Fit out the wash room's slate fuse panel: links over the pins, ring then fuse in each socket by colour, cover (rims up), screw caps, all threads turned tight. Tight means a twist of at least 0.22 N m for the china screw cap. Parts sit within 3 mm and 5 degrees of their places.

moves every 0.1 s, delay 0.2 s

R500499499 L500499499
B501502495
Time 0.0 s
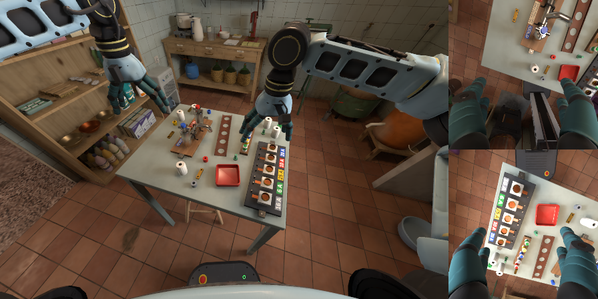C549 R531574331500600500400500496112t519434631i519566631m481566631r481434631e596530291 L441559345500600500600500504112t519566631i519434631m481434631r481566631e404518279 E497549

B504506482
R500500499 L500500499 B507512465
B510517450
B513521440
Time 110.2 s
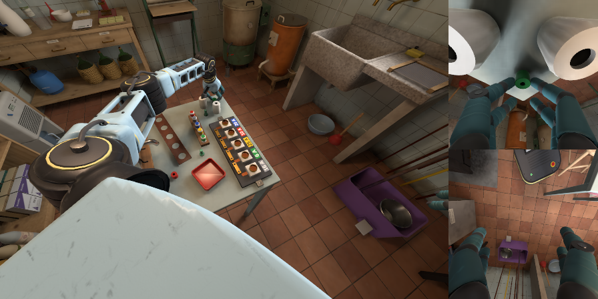C557 R615571254500600500446500584112t519434631i519566631m481566631r481434631e617539181 L489628420514594531409500542021t519518632i519481632m481482631r481519631e447564335 E535557

Lt500494498i500510497m500505499r500495499
L500498499
L500496499i500509497r500499500
L500490499i500508497m500499500r500501500
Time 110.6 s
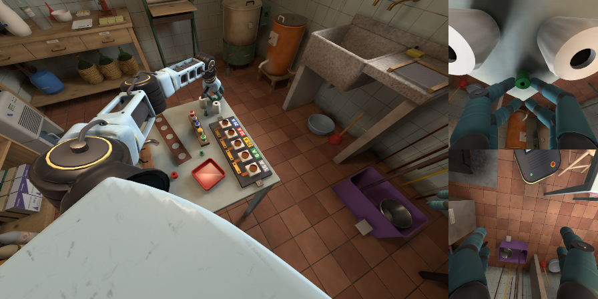C557 R615571254500600500446500584112t519434631i519566631m481566631r481434631e617539181 L489628420514594531409499542018t519517631i519482631m481491629r481510629e447564335 E535557

L499481499t500495499i500507498m500498501r500503501
L499476498t500496499m500497501
L499475498
L499481498i500507498r500502500
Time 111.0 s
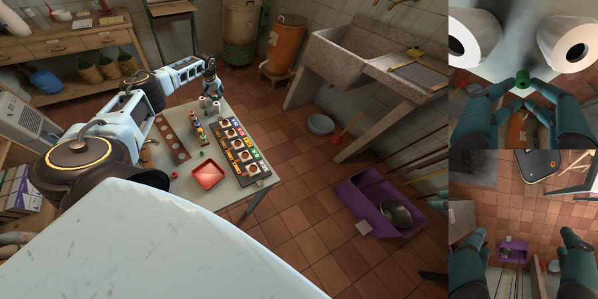C557 R615571254500600500446500584112t519434631i519566631m481566631r481434631e617539181 L489624420514594531409499542019t519517631i519482631m481490629r481511629e445562336 E535557

L500488499i500506498
hold
Li500508498r500499500
Lt500494498i500509497m500502499r500497499
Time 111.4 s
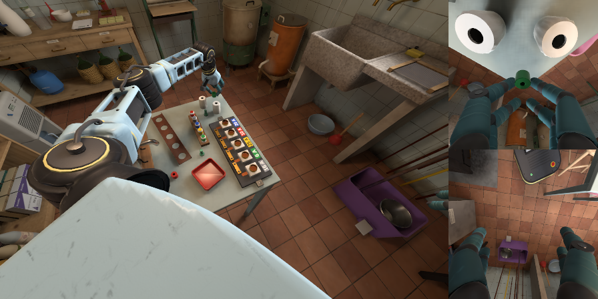C557 R615571254500600500446500584112t519434631i519566631m481566631r481434631e617539181 L489618420514594531409499542019t519517631i519482631m481489629r481513629e444560336 E535557

Li500510497
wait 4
L501495494500501500500
L503489489499502500500
L507481480499504500500
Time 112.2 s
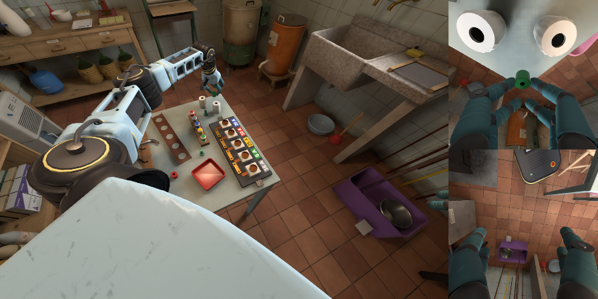C557 R615571254500600500446500584112t519434631i519566631m481566631r481434631e617539181 L489618420514594531409500543018t519517631i519482631m481490628r481511628e444560336 E535557

L511475471498506501500
L515473460498509501500
L519476451497511501500
L522483444496513502500
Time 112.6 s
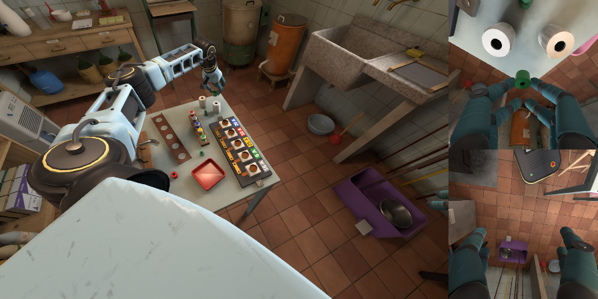C557 R615571254500600500446500584112t519434631i519566631m481566631r481434631e617539181 L492611413515594529412499547018t519517631i519482631m481490628r481511628e437558335 E535557

L523490439496513502500
L524496437496514503500e488496496
L525498436496514503500e493496498
L526499436495514503500
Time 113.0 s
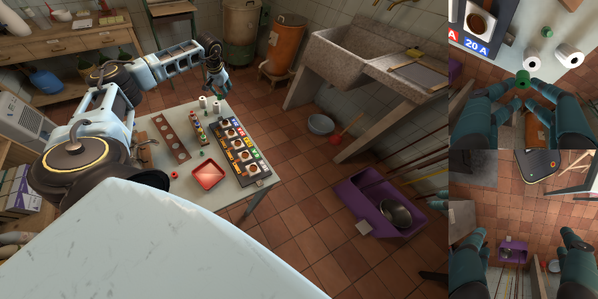C557 R615571254500600500446500584112t519434631i519566631m481566631r481434631e617539181 L500606393517596524420499560018t519517631i519482631m481490628r481511628e430556333 E535557

L525499436495514503500
L525500436496515503500
L525500436496515503500
L525501436496514503500
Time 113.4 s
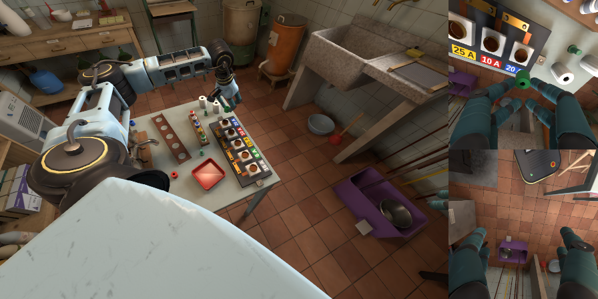C557 R615571254500600500446500584112t519434631i519566631m481566631r481434631e617539181 L510605368516597516432499574018t519517631i519482631m481490628r481511628e429556333 E535557

L525502436496514503500
L524508439497513503500
L523514442497513503500
L520521449498511503500
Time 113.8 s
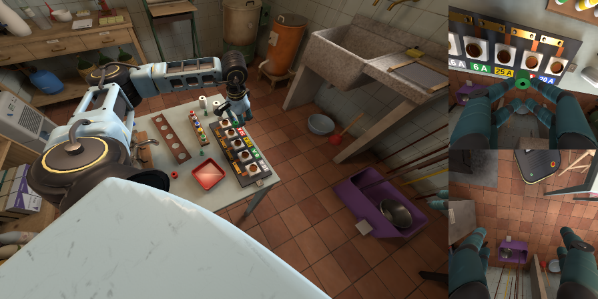C557 R615571254500600500446500584112t519434631i519566631m481566631r481434631e617539181 L518606349515598511444499583018t519517631i519482631m481490628r481511628e435557334 E535557

L516524458498510502500
L511522470498507501500
L507516480499505501500
L503509489
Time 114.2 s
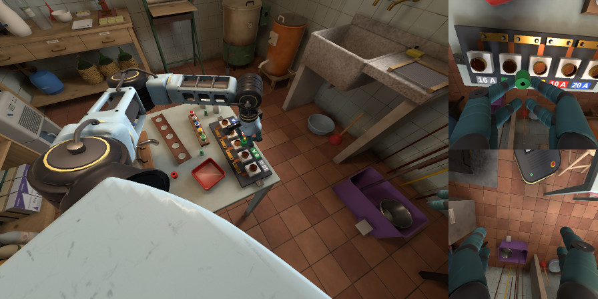C557 R615571254500600500446500584112t519434631i519566631m481566631r481434631e617539182 L525613332513599507456499590018t519517631i519482631m481490628r481511628e442562335 E535557

L501504495
hold
hold
hold
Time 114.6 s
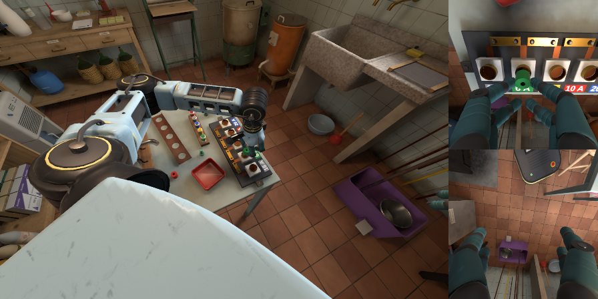C557 R615571254500600500446500584112t519434631i519566631m481566631r481434631e617539182 L526617328512599506458499591018t519517631i519482631m481490628r481511628e444563335 E535557

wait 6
L498500500
hold
hold
L499499500
hold
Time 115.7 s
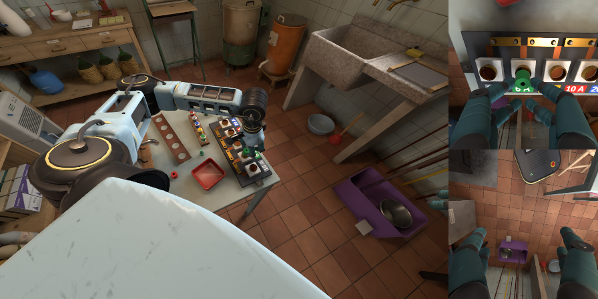C557 R615571254500600500446500584112t519434631i519566631m481566631r481434631e617539181 L526617329512599506458499591018t519517631i519482631m481490628r481511628e444563335 E535557

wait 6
L499502500
L500503500e500497501
L500504500
hold
L499503499
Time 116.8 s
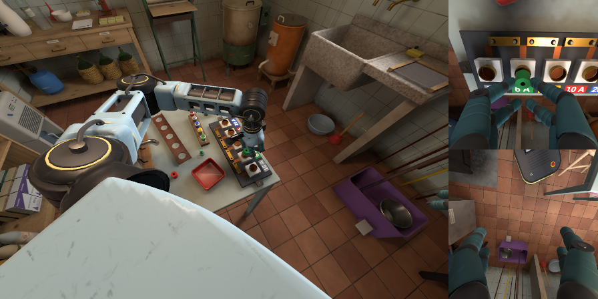C557 R615571254500600500446500584112t519434631i519566631m481566631r481434631e617539181 L527618329512599506458499591018t519517631i519482631m481490628r481511628e444563335 E535557

L499503499
L500503500
L501502500
L501503500
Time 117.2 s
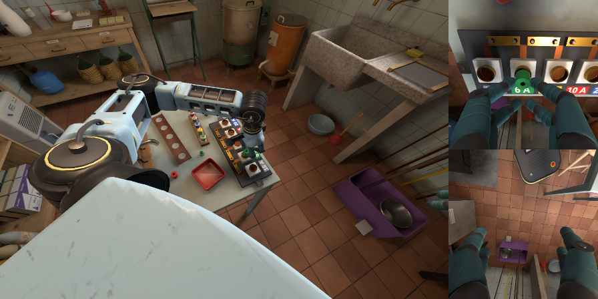C557 R615571254500600500446500584112t519434631i519566631m481566631r481434631e617539181 L527619329512599506458499591018t519517631i519482631m481490628r481511628e444563335 E535557

L500504499500500498500
L497504499502500493500
L494503498505500488500
L493502498507500486500
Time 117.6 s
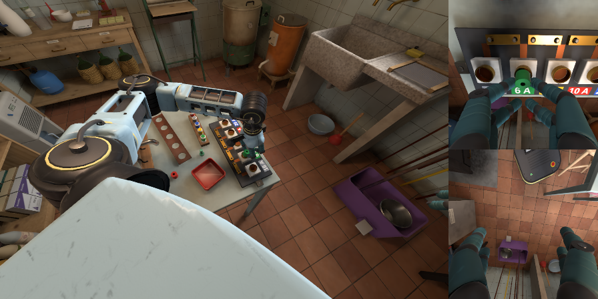C557 R615571254500600500446500584112t519434631i519566631m481566631r481434631e617539181 L527620329515599507458500591018t519517631i519483631m481490628r481511628e443564335 E535557

L494501497506500486500
L496500498504500490500
hold
hold
